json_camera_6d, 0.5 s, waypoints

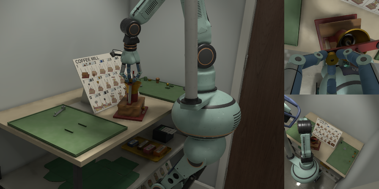R -58 -76 1347, -2 88 47, 75 -30 60, 21, tips 0 -18 146, 17 9 147, -16 10 146. Base. Camera 563, 6 -95 -32
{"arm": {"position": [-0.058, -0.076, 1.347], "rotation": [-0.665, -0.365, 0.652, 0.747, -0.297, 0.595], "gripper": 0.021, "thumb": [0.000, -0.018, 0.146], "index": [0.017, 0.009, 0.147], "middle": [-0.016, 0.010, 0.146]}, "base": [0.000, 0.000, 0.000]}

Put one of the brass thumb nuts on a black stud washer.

{"arm": {"position": [-0.057, -0.076, 1.348], "rotation": [-0.993, -0.076, 0.094, 0.119, -0.466, 0.877], "gripper": 0.030, "thumb": [0.000, -0.022, 0.146], "index": [0.021, 0.010, 0.147], "middle": [-0.019, 0.012, 0.146]}, "base": [0.000, 0.000, 0.000]}
